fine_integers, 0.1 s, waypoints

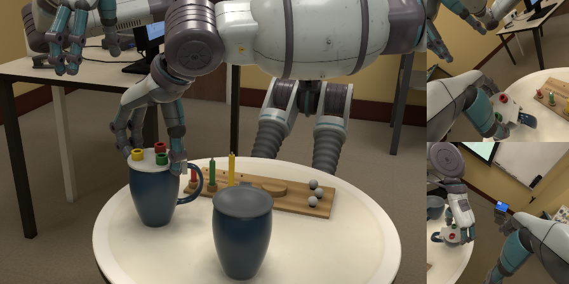R 646 -253 280, 0 0 -100, 100 0 0, 119, tips 21 -13 152, 30 130 154, 6 130 155. L 705 -103 131, 0 1 -100, 28 96 1, 83, tips 22 -7 154, 33 -110 155, 9 -110 154. Camera 1346 269 474, -85 -35 -40, -38 93 1
64554,-25344,27954,22212,22214,-2,11900,2127,-1346,15195,2996,12956,15361,572,13024,15452,70470,-10298,13135,-4496,-31079,-130,8256,2175,-724,15353,3331,-11043,15453,920,-10998,15411

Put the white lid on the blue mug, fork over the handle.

64563,-25355,27966,22213,22210,1,11900,2126,-1344,15195,2996,12954,15362,572,13023,15453,70473,-10294,13098,-4270,-31083,-173,9311,2158,-25,15341,3348,-11713,15438,918,-11667,15406
